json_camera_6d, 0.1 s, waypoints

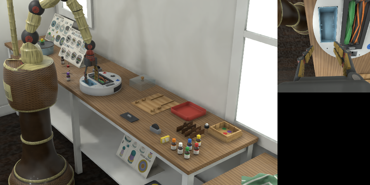R -367 -103 3237, -1 91 42, 80 -25 54, 78. Base. Camera 1400, 0 -91 -42
{"arm": {"position": [-0.367, -0.103, 3.237], "rotation": [-0.597, -0.343, 0.725, 0.802, -0.246, 0.544], "gripper": 0.078}, "base": [0.000, 0.000, 0.000]}

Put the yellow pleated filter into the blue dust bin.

{"arm": {"position": [-0.367, -0.103, 3.237], "rotation": [-0.597, -0.332, 0.730, 0.802, -0.256, 0.540], "gripper": 0.078}, "base": [-0.004, -0.018, 0.000]}
